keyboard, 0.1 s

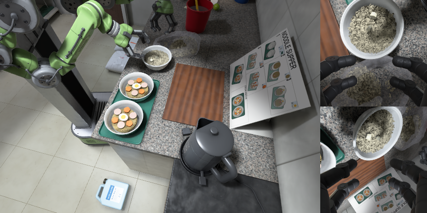R -77 512 629, 65 73 20, 37 -53 76, 51, tips 19 -33 146, 18 34 146, -18 33 147, -18 -33 146. L 19 534 784, -6 94 -34, -80 16 58, 51, tips 19 34 133, 18 -33 133, -18 -33 133, -18 34 133. Base. Camera 1488, 1 86 52, 100 -1 0

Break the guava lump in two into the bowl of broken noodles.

R> a1 s1 L> r1 w1
